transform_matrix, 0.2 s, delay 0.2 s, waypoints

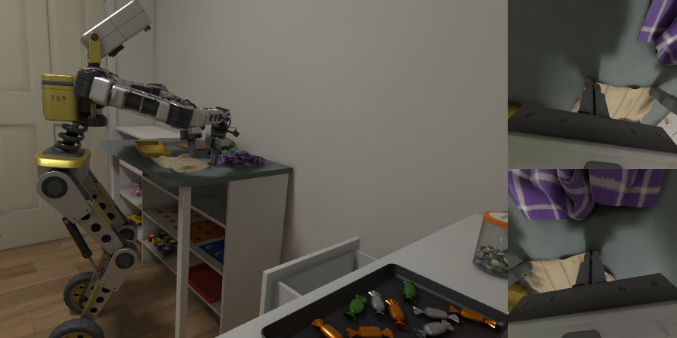R 508 -55 818, -7 16 -98, 42 -89 -18, 2. L 437 87 820, 9 -23 -97, 42 -87 24, 2. Base. Camera 191 -1490 1142, 32 92 -23, 95 -31 7
right matrix: 0.904 0.423 -0.070 0.508 0.428 -0.889 0.162 -0.055 0.007 -0.176 -0.984 0.818; gripper: 0.002
left matrix: 0.901 0.424 0.088 0.437 0.433 -0.872 -0.228 0.087 -0.020 0.244 -0.970 0.820; gripper: 0.002
base: 0.000 0.000 0.000

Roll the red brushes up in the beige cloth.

right matrix: 0.900 0.431 -0.067 0.525 0.436 -0.886 0.157 -0.049 0.008 -0.170 -0.985 0.818; gripper: 0.006
left matrix: 0.902 0.423 0.089 0.454 0.432 -0.873 -0.228 0.093 -0.019 0.244 -0.970 0.820; gripper: 0.000
base: 0.000 0.000 -0.001
